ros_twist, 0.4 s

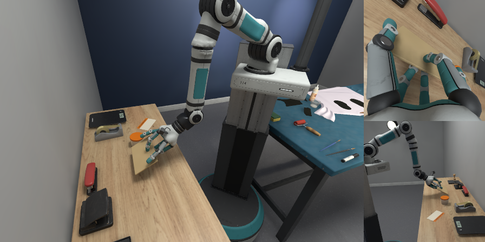R 524 -355 1042, 54 -58 -61, -82 -51 -24, 111, tips 0 -90 147, 9 -3 146, 53 73 147, -6 9 148, -9 -4 149. Camera 1040 19 1595, -78 -34 -53, -41 91 3

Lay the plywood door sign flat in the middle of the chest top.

twist: {linear: {x: 0.088, y: -0.095, z: 0.001}, angular: {x: 0.02, y: 0.02, z: 0.07}}
gripper: {position: 0.096}
thumb: {thumb_x: 0.000, thumb_y: 0.000, thumb_z: 0.000}
index: {index_x: 0.000, index_y: 0.000, index_z: 0.000}
middle: {middle_x: 0.000, middle_y: 0.000, middle_z: 0.000}
ring: {ring_x: 0.000, ring_y: 0.000, ring_z: 0.000}
little: {little_x: 0.000, little_y: 0.000, little_z: 0.000}
